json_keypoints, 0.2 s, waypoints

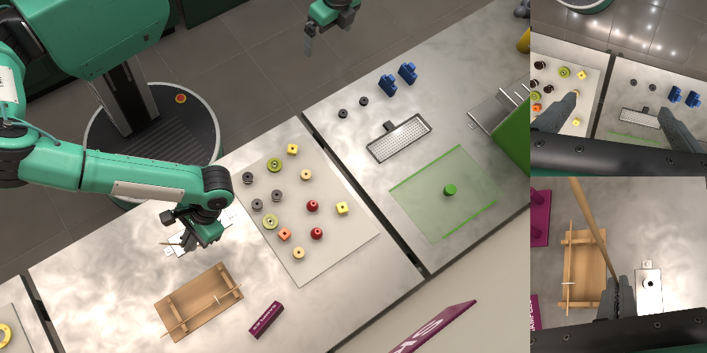R 660 -166 926, 4 -50 -86, -100 -4 -2, 3. L 522 360 1123, 0 0 -100, 0 100 0, 110. Base. Camera 956 -197 1936, -29 26 -92, 63 78 2
{"right": {"points": [655.1, -105.5, 1029.9, 671.1, -165.5, 926.6, 648.2, -166.4, 926.1]}, "left": {"points": [522.6, 360.1, 1242.7, 522.3, 424.9, 1122.6, 522.3, 294.9, 1122.9]}, "base": [0.0, 0.0, 0.000]}

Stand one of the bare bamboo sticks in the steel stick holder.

{"right": {"points": [648.2, -73.4, 1015.3, 664.2, -160.2, 933.3, 644.2, -161.6, 933.3]}, "left": {"points": [522.5, 360.2, 1242.7, 522.2, 425.1, 1122.6, 522.3, 295.1, 1122.8]}, "base": [-0.5, 0.7, 0.000]}
